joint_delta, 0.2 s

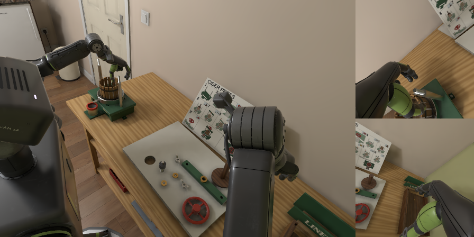R joints 126 46 -83 92 -91 97 -134, 487 -220 463, 0 0 -100, 100 0 0, 96, tips 15 -12 123, 21 106 124, 4 106 125, -13 107 122, -28 104 102. L joints 113 102 -92 100 81 -76 11, 369 578 246, -4 1 -100, -97 -25 3, 58, tips 15 -11 124, 24 -83 125, 6 -85 125, -10 -40 66, -21 -39 60. Torso joints 404. Base. Camera 172 -366 856, 39 63 -67, 90 -42 12

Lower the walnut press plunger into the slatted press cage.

R500499500500500500501500 L485448512551494494581492t500496500i500504500m500505500r500500501l500500500 B500500500
